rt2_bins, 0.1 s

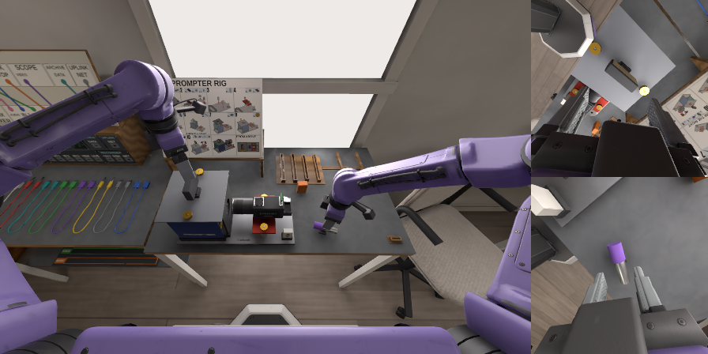R 434 -223 899, 0 1 -100, 92 -39 -1, 44. L 479 220 1144, 0 0 -100, 86 51 0, 91. Base. Head 0 52. Camera 126 -1 1529, 62 0 -78, 0 -100 0

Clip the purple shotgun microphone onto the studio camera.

0 128 127 126 128 127 129 137 128 128 128 128 128 128 8 128 128 128 128 128
